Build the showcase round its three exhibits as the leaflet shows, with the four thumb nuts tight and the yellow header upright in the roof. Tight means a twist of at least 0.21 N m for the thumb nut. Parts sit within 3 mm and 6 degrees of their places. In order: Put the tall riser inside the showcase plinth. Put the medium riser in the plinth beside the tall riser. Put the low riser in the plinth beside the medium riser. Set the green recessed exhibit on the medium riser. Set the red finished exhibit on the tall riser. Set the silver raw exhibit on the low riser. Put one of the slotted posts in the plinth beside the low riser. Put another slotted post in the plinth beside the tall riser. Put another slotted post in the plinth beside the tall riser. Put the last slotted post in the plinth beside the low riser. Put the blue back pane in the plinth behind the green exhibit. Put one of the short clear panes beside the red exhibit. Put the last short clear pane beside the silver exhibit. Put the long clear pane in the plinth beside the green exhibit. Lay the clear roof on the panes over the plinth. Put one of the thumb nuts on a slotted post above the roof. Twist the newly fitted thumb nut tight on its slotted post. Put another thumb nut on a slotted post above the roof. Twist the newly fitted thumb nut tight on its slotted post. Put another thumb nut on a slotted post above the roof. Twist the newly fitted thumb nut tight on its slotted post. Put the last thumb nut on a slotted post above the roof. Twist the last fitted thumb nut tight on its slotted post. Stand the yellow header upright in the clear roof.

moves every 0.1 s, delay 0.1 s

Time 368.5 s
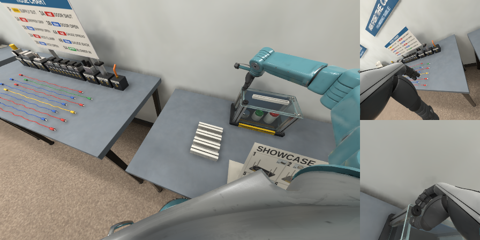C552 R597606394500600500552500585034t515522624i524572626m506571625e609546306 L382544283500600500534500406096t515512623i521394624m504394625e371544210 E480552

R500499500500455501500
R501500501500458500500
R501499501501461501500
R501500501501463501500
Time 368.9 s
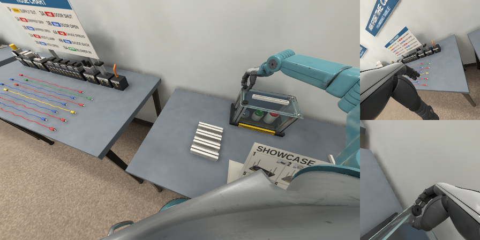C552 R597606394501600499491501600036t515521624i524572626m506572625e615544301 L382544283500600500535500406096t515512623i521394624m504394625e371544210 E480552

R501500501500463500500
R501500501500462500500
R500500501500469500500
R499500500501483500500
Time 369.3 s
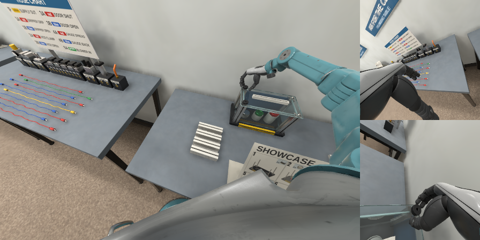C552 R598606394500600500442500582036t515521624i524572626m506572625e610548305 L382544283500600500535500406096t515512623i521394624m504394625e371544210 E480552

hold
hold
hold
Rt500503500i500497500m500498500
R500501500t500505500i500494500m500493500
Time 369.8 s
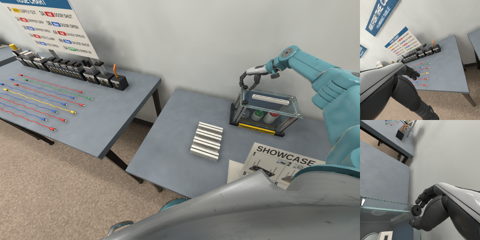C552 R597606394500600500435500576036t515521624i524572626m506572625e606549308 L382544283500600500534500406096t515512623i521394624m504394625e371544210 E480552

Rm500496500
R500500500500501500500t500504500i500494500m500496500
Rt500504500i500495500m500501500
R500500500500502500500t500504500i500499500
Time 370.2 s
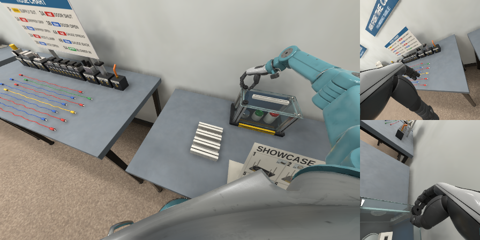C552 R597606394500600500436500577025t515527624i524566626m506567625e606549308 L382544283500600500534500406096t515512623i521394624m504394625e371544210 E480552

R501500500500504500500t500504500m500501500
R501500499500508500500i499496499m500498500
R500500500499519500500t501508498i499491498m500494499
R500500500500530500500t502515495i498487496m500492497
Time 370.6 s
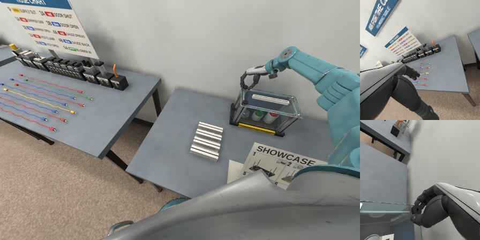C552 R597606394500600500443500582022t515529624i524566626m506567625e608548306 L382544283500600500534500406096t515512623i521394624m504394625e371544210 E480552

R500500500500535500500t502516495m500492497
R500500499501536501500t502517494i498487496m500492497
R500500499500537501500t503517495
R500500500500540500500
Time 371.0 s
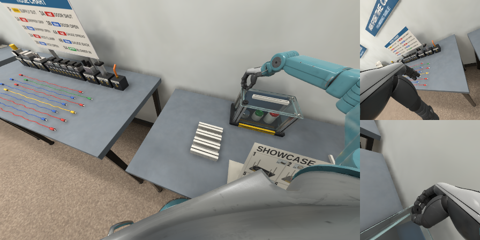C552 R597606394500600500489500599019t514530624i525564625m507565625e615545301 L382544283500600500535500406096t515512623i521394624m504394625e371544210 E480552

R500500500500545500500
R500500500500548500500
R500500500500549500500
R500500501500550500500
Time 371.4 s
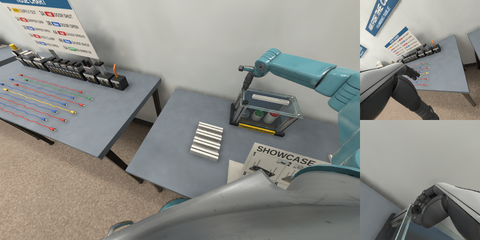C552 R597606394499600500551500586019t514530624i525564625m507565625e612546304 L382544283500600500535500406096t515512623i521394624m504394625e371544210 E480552

R500500501500551500500
R500500500500549499500t504517495i497489497m499494498e456503529
R500500500500545499500
R500499501500538499500t504513496i497492498m500496499
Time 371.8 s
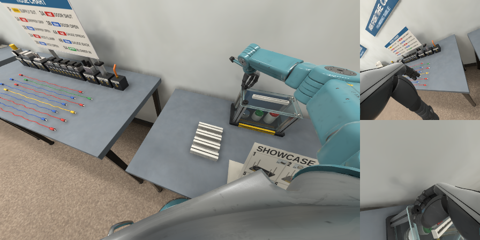C552 R597606394500600500595500532019t514529624i525563626m506564625e597548314 L382544283500600500535500406096t515512623i521394624m504394625e371544210 E480552

R500500500500523500500t504511497m500497499
Rt504510497i498493498m500498499
hold
hold
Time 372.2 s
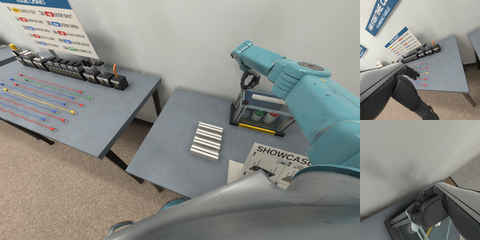C552 R597606394499600500600500504020t515529624i524564626m506564625e583549321 L382544283500600500534500406096t515512623i521394624m504394625e371544210 E480552

hold
Rt501505499i500496499m500499500
R500500500500496500500t500499500i499500500m500499500
R500500500500481500500t500499500i500501500m500501500
R500500500500466500500t500498500i500502500m500502500
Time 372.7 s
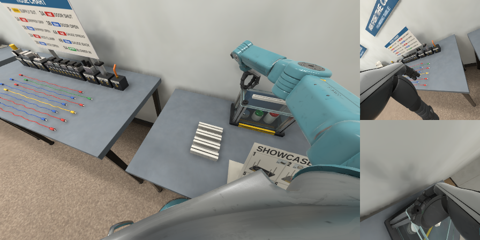C552 R597606394500600500600500507022t515528624i524564626m506565625e584549320 L382544283500600500535500406096t515512623i521394624m504394625e371544210 E480552

R500500499500457500500t500498500i500502500m500503500
R500500499499452500500t500497500i500503500m500504500e545493472
R500500500499450501500t500495500i500507499m500506500
R500500500500449501500m500504500
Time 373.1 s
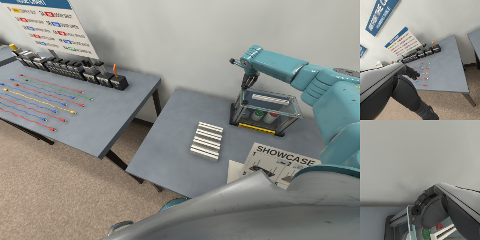C552 R597606394501600500580499560027t515525624i524567626m506568625e603548311 L382544283500600500535500406096t515512623i521394624m504394625e371544210 E480552

R501500499500450501500i500504499m500503500
R501500499500453501500t500499500i500501500
R501499500500456501500
R501499501501459501500
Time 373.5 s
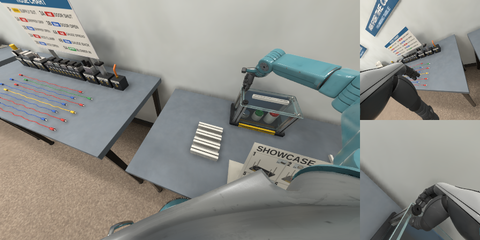C552 R597606393501600499522501598036t515521624i524573625m506572625e614546302 L382544283500600500534500406096t515512623i521394624m504394625e371544210 E480552

R501499502501461501500
R501500501500462501500
R501500501500462500500
R500500501500464500500
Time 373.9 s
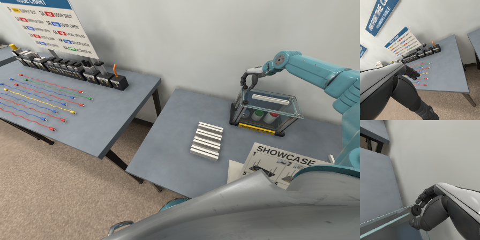C552 R597606394500600499459501591036t515521624i524573625m506572625e611548304 L382544283500600500535500406096t515512623i521394624m504394625e371544210 E480552

R499500500501476500500
R499500500501489500500
hold
hold
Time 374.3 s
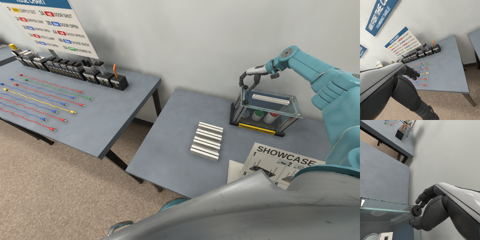C552 R597606394500600500435500576036t515521624i524573625m506572625e606550308 L382544283500600500535500406096t515512623i521394624m504394625e371544210 E480552

hold
R500500500500501500500t500505500i500495500m500496500
R500500500t500510500i500490500m500490500
Rt500504500i500498500m500499500
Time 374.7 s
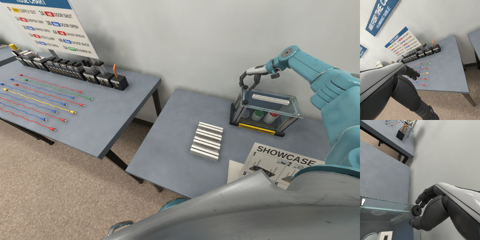C552 R597606394500600500435500576035t515522624i524572625m506572625e606549308 L382544283500600500534500406096t515512623i521394624m504394625e371544210 E480552

R500501500500501500500i500499500m500499500
Rt500503500
R500500500500501500500t500506499i499495499m500496499
R500500500500504500500t501512497i499492498m500493498
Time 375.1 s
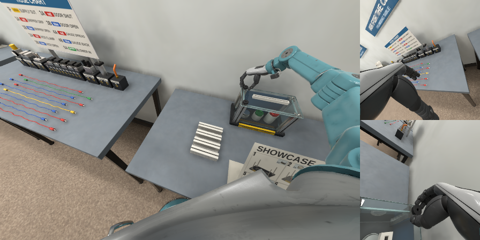C552 R597606394500600500436500577026t515527624i524568625m506568625e607550307 L382544283500600500534500406096t515512623i521394624m504394625e371544210 E480552

R500500500500508500500t501514496i499491498m500492498e509494493
R500500500500519500500
R500499500500530500500t502514496i499492498m500493498
R500499499500535500500t502516495i499492498
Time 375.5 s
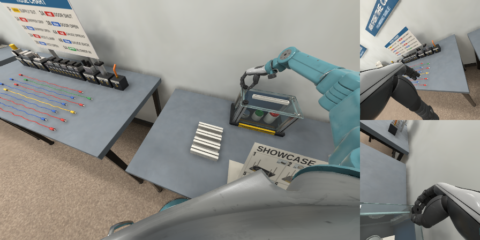C552 R597606394500600500447500585020t515530624i524565625m506565625e610548305 L382544283500600500535500406096t515512623i521394624m504394625e371544210 E480552

R500500500500537501500t502517495i498491498m500492498
R500500500500538501500m500492497
R499500500500541500500
R500500500500545500500
